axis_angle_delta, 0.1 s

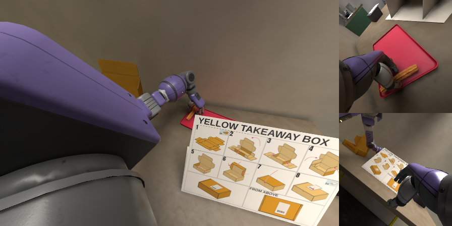R 258 -270 898, 31 53 -79, 39 68 62, 62, tips 15 8 124, 21 85 125, 4 86 125, -12 86 122. L 528 435 802, -2 16 -99, -45 88 15, 29, tips 15 -24 124, 21 -68 125, 4 -69 125, -12 -69 121. Base. Head 59 44. Camera 136 70 1292, 37 62 -69, 86 -51 0

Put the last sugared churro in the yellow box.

right position: 0.0 0.0 0.0; gripper: 6.2; thumb: 0.0 0.0 0.0; index: 0.0 0.0 0.0; middle: -0.1 0.0 0.0
left position: 0.0 0.0 -0.1; rotation: 0.79 -0.08 0.61 0.1; gripper: 2.9; thumb: 0.0 0.0 0.0; index: 0.0 -0.1 0.0; middle: 0.0 0.0 0.0; ring: 0.0 0.0 0.0
base: 0.0 0.0 0.0
head: -0.1 0.0
